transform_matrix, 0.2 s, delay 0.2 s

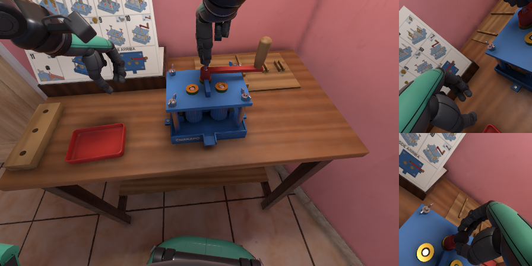R 532 41 1031, 3 2 -100, 98 21 3, 16, tips 15 31 124, 24 61 126, 6 62 124, -10 43 56, -22 42 51. L 463 257 993, 0 0 -100, -99 17 0, 26, tips 15 -26 125, 23 -68 126, 7 -67 125, -10 -40 66, -21 -39 60. Base. Head 6 46. Camera 142 9 1266, 58 8 -81, 11 -99 -2
right matrix: -0.207 0.978 0.026 0.532 0.978 0.206 0.017 0.041 0.011 0.029 -1.000 1.031; gripper: 0.016; thumb: 0.015 0.031 0.124; index: 0.024 0.061 0.126; middle: 0.006 0.062 0.124; ring: -0.010 0.043 0.056; little: -0.022 0.042 0.051
left matrix: -0.166 -0.986 -0.004 0.463 -0.986 0.166 -0.002 0.257 0.003 0.004 -1.000 0.993; gripper: 0.026; thumb: 0.015 -0.026 0.125; index: 0.023 -0.068 0.126; middle: 0.007 -0.067 0.125; ring: -0.010 -0.040 0.066; little: -0.021 -0.039 0.060
base: 0.000 0.000 0.000
head: 0.111 0.804

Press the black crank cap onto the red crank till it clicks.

right matrix: -0.207 0.978 0.027 0.534 0.978 0.206 0.018 0.040 0.011 0.030 -0.999 1.026; gripper: 0.000; thumb: 0.017 0.053 0.116; index: 0.022 0.048 0.121; middle: 0.005 0.054 0.121; ring: -0.010 0.043 0.055; little: -0.021 0.041 0.052
left matrix: -0.166 -0.986 -0.004 0.463 -0.986 0.166 -0.002 0.258 0.003 0.003 -1.000 0.993; gripper: 0.027; thumb: 0.015 -0.025 0.125; little: -0.021 -0.039 0.059
